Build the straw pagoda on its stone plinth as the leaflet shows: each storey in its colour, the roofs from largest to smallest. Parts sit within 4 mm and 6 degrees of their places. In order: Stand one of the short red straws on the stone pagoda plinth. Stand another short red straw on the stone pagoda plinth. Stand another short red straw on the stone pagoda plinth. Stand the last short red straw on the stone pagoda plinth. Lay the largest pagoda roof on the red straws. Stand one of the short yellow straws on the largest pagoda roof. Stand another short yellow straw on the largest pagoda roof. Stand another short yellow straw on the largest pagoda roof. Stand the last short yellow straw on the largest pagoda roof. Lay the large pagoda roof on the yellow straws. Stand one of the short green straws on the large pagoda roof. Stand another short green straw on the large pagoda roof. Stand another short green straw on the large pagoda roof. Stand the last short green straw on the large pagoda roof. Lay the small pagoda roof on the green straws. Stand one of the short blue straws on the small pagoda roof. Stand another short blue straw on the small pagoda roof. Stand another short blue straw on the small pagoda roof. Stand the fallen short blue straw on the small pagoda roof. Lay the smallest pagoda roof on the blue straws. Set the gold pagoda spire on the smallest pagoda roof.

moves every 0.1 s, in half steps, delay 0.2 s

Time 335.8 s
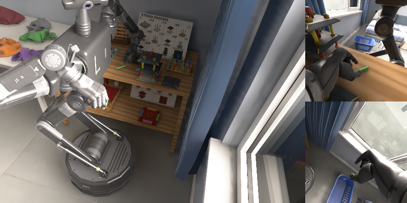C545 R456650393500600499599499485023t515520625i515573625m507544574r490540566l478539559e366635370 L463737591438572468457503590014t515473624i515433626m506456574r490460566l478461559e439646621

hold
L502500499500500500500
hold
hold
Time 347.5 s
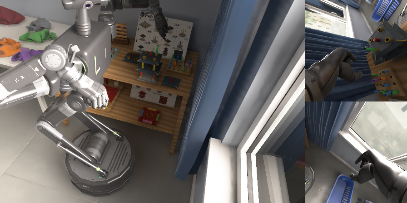C545 R456650393500600499599500485023t515520625i515573625m507544574r490540566l478539559e366635370 L531682590551586493503506600022t515479624i515427625m506457573r490459564l478460558e436649621

L553542550497474527500l500501501
L549552546497474527500
L545560541499474526500
L541568536499474526500
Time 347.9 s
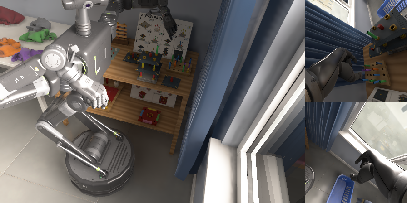C545 R456650393500600499599499485023t515520625i515573625m507544574r490540566l478539559e366635370 L542690602534594498484508598022t515479624i515427625m506457574r490460565l479460559e450648621

L537576531498474524500
L528584524498476524500
L522588518498478522500
L515580511498482518500
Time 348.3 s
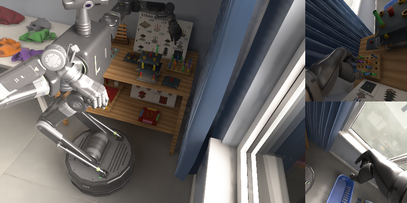C545 R456650393500600499599499485023t515520625i515573625m507544574r490540566l478539559e366635370 L550704610516599501465505593022t515479624i515427625m506457574r490460566l478461559e463650620

L510566505499486513500
L504546500501492508500
L502530499501496504500
hold
